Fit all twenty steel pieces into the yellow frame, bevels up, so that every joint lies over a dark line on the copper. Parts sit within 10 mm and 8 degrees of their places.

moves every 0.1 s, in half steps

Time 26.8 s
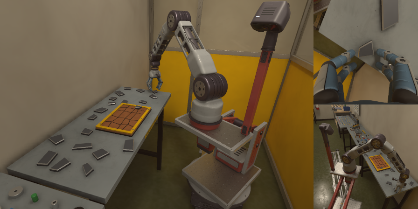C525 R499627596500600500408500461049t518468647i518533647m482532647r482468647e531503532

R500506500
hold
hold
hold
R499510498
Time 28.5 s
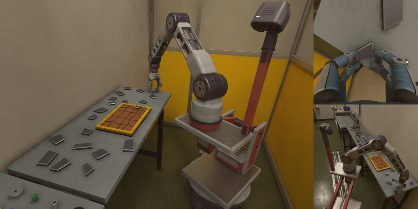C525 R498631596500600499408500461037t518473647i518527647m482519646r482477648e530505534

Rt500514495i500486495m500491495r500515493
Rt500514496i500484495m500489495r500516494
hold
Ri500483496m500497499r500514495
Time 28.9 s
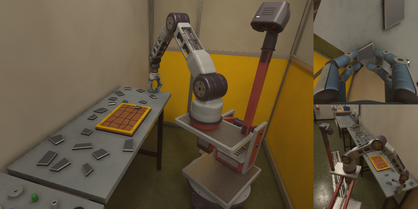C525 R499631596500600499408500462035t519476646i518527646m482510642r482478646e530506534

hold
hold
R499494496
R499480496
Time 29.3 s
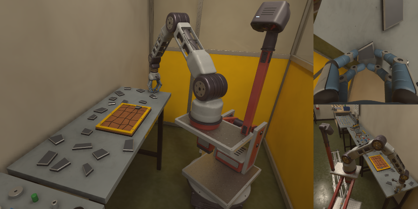C525 R498631596501600499408500461035t518476646i518527646m482509641r482492641e530505534

R496462491501504502500t500510497i500486496m500503501r500498501
R488452479501508502500t500506498i500490498m500508503r500493503
R471450452502516503500t500505499i500491498r500492503
R455456424503524505500t500507498i500489497m500504501r500496501
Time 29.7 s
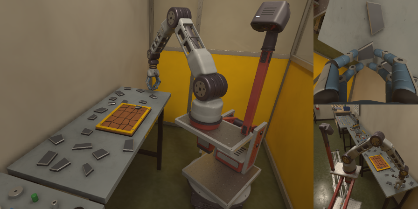C525 R496623591499600500406499467036t518475647i518527646m482515644r482487644e530499528

R443472401505530507500t500509498i500488497m500499500r500501500
R436486391505534507500t500510497i500486496m500496499r500504499
R434496387506536505500t500511497i500485496m500495499r500505499
R434498387506536505500t500512496i500483495m500495498r500505498
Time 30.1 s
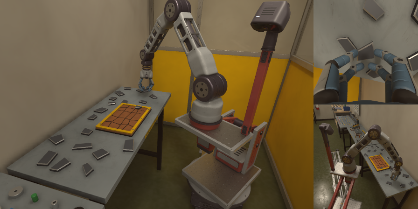C525 R483619570496600506401497490035t518475647i518527646m482513643r482488643e527490513

R435500385506536505500
R435500385506536505500
R435500385506536505500
R436500386506536505500
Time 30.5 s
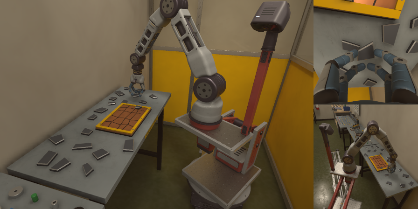C525 R468619544495599513402493518035t518476647i518527646m482510642r482492642e521486500

R435498389508536504500
R438498397507534503500
R450500413505528504500
R463502436504522502500
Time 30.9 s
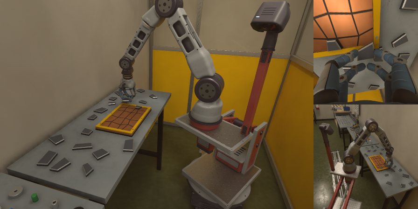C525 R457619525496598519408489538035t518476647i518527646m482510642r482492642e514486488

R477506460503514501500
R488512479
R497514492498502501500
R500516500
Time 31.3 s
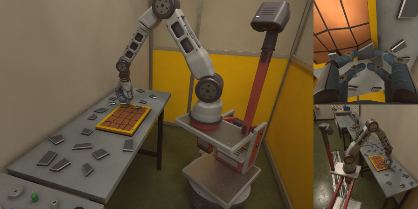C525 R454621521497598520410489542035t518476647i518527646m482510642r482492642e511487485

R501514502
R500512500
R500508500
R500504500
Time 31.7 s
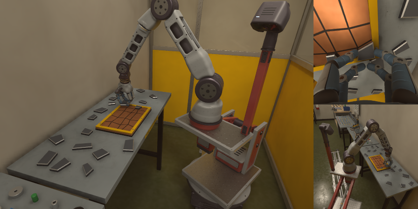C525 R454624521497598520410489542035t518476647i518527646m482510642r482492642e510488486

hold
hold
R501504502
R501508502
R503510501
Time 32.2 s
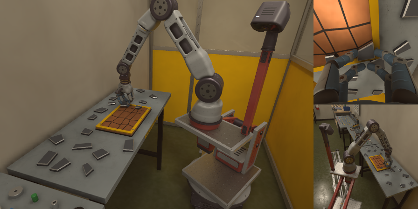C525 R454625521497598520410489542035t518476647i518527646m482510642r482492642e509489486

R503508501
R501508502
hold
R500504500502500499500
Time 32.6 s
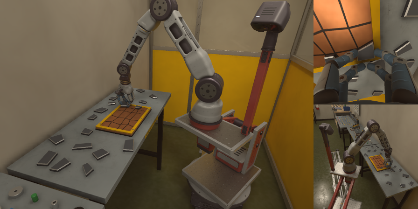C525 R455626521497598520410489542035t519476646i518527646m482510642r482492642e509489487

hold
hold
R500506500t500509498i500487497
Rt500503499i500496499
Rt500499500i500501500
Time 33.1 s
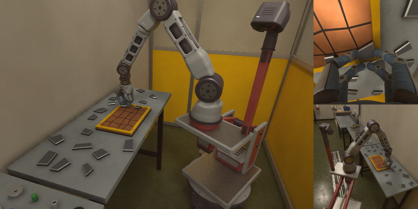C525 R455626521497598520410489542036t518476646i518528646m482510642r482492642e508489486

Rm500501500r500499500
Rt500499500m500502500r500498500
Rt500498500i500501500
Rt500496500i500503500m500504500r500496500
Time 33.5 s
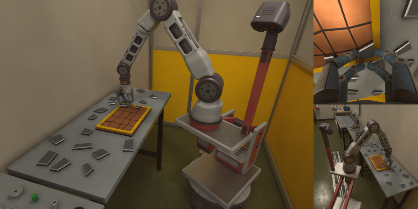C525 R455626521497598520410489542037t518475646i518528646m482511642r482490642e508489486

Rt500492500i500506500m500510502r500490502
Rt500491501i500508501m500514504r500484504
Rt500491502i500508501m500514504r500485504
Rt500491502i500504501m500510503r500489503
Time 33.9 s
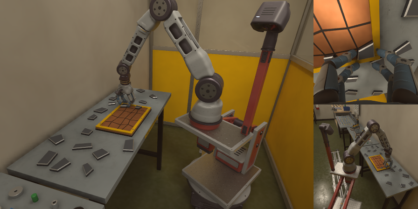C525 R454626521497598520410489542048t518471646i518536647m482525646r482475646e508489486

Rt500491502i500500501m500506501
Rt500491502i500497500
Ri500496499r500497500
Rt500498501
R503504501t500497501i500498500m500502500r500496500
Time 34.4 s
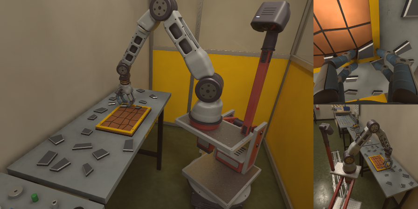C525 R454626521497598520410489542047t518470646i518533646m482529646r482471646e508489486

R503498501
R500488500t500500501m500499500r500501500
R497476502500506500500t500503500i500496500m500497500r500503500
R487468506498514501500t500504499i500495499m500496499r500504499
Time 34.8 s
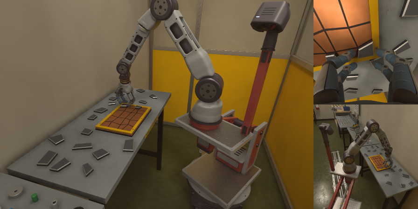C525 R454624521498598520410489542047t518469647i518532647m482530646r482469646e510488486

R467472516493532500500t500508498i500488498m500489498r500511498
R448484524488550501500t500501500i500498500m500499500r500501500
R434494531485564503500t500503500i500497500m500497500r500503500
R430500532483570504500t500497501i500504501m500505501r500496501
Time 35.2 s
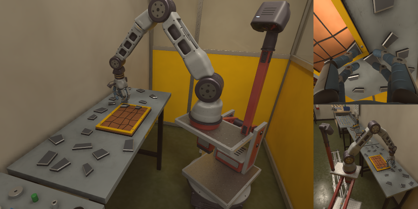C525 R445619525502599513429492570035t518474646i518525646m482524646r482475646e506492489

R428512533485570506500r500497501
R434522531486566507500m500503501
R445524526488554508500
R459522521493542507500
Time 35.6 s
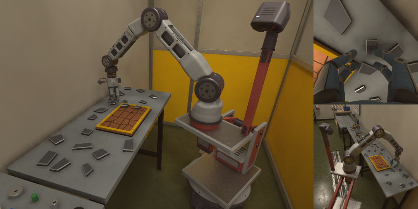C525 R433622531502600503464498593039t518472647i518528646m482528646r482473646e497502497

R475520513496526505500
R487518506498512504500
R496514501
R499514498
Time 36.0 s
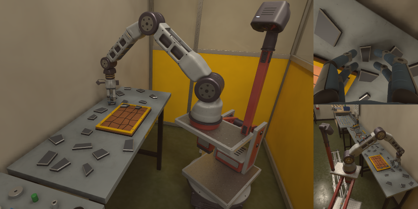C525 R428626533499600500480500598039t518472647i518528646m482528647r482472647e495506499

hold
R500504500
hold
hold
R498512501
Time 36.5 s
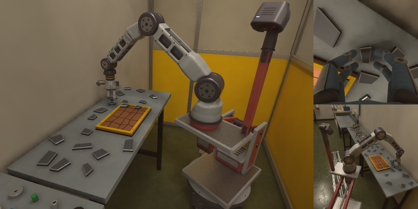C525 R428628533499600500479500598039t518472647i518528646m482528647r482472647e494506499

R496522501501502497500
R497526499
R499520498
R500514500
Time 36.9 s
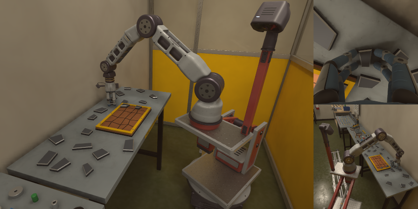C525 R428631533500600500480500598039t518472647i518528646m482527646r482472646e492509500

hold
Rt500504500i500497500m500497500r500503500
Rt500507500i500494500m500493500r500507500
Rt500511500i500490500m500490500r500510500
Rt500512500i500489500m500489500r500511500
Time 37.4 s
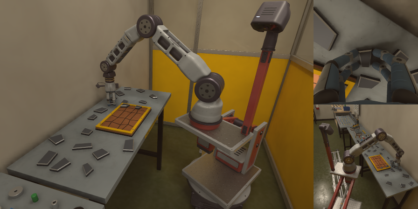C525 R427631533500600500480500598030t518477647i518523646m482522646r482477646e492509500

Rt500502500i500499500m500499500r500501500
Rt500504498i500494498m500496498r500504498
Rt500508496i500488495m500491496r500509496
R503510501t500510496i500486495m500489495r500511495
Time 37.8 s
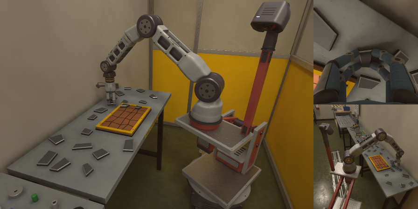C525 R427631533500600499480501598027t518478646i518521646m482517645r482482645e492509500

Rr500510497
Rm500491497r500509497
hold
hold
R503496501
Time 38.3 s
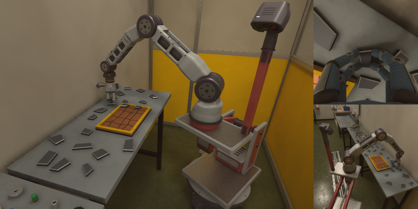C525 R427632533500600499480500598025t518478646i518520645m482517645r482482645e492509500

R503482501
R507464495500494500500
R516452489500486500500
R541450472500470500500
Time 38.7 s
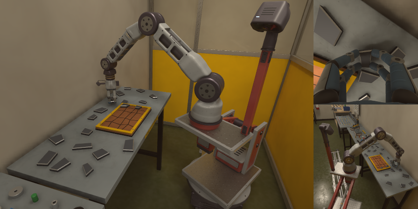C525 R429626532500600500476500597025t518479646i518520645m482517645r482482645e495505498

R564456456500454500500
R582470443500440500500
R590484437500432500500
R594494435499430498500
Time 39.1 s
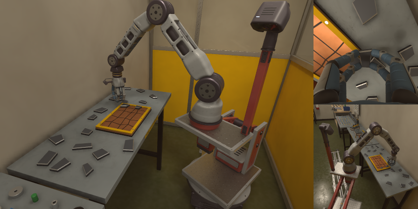C525 R444619521499600500440500580025t518479646i518520645m482517645r482482645e506492491

R594498435499432498500
R590500437499434498500
R585500441499436498500
R569502452499446498500
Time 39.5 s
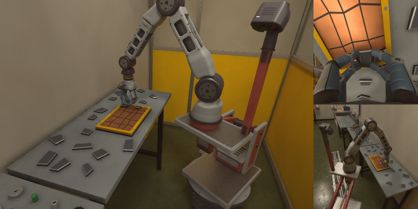C525 R463619508500600499410500544025t518479646i518520645m482517645r482482645e517483484

R553504464500460500500
R531512478500476500500
R516518489499488498500
R505520497
